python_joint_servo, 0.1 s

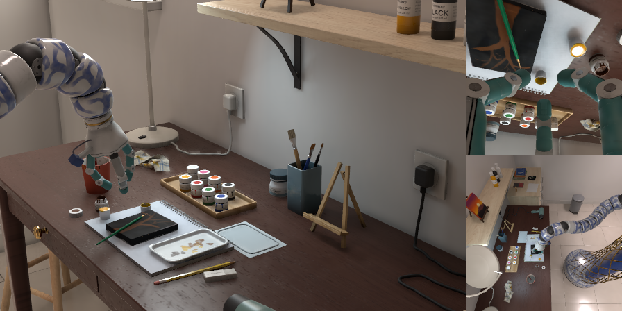R joints -19 15 -36 12 -46 -32 -65, 441 512 106, 11 25 -96, -60 79 14, 34, tips 0 -26 147, 22 12 146, -22 12 146. Torso joints 558. Camera 997 -959 711, -19 92 -33, 98 19 -2
arm.servo_j([-0.329, 0.255, -0.625, 0.213, -0.807, -0.558, -1.129])
arm.gripper.move(0.034)
arm.move_thumb(0.000, -0.026, 0.147)
arm.move_index(0.022, 0.012, 0.146)
arm.move_middle(-0.022, 0.012, 0.146)
torso.move(0.558)

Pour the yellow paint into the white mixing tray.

arm.servo_j([-0.453, 0.244, -0.580, 0.235, -0.787, -0.556, -1.170])
arm.gripper.move(0.035)
arm.move_thumb(0.000, -0.026, 0.146)
arm.move_index(0.022, 0.013, 0.147)
arm.move_middle(-0.022, 0.013, 0.147)
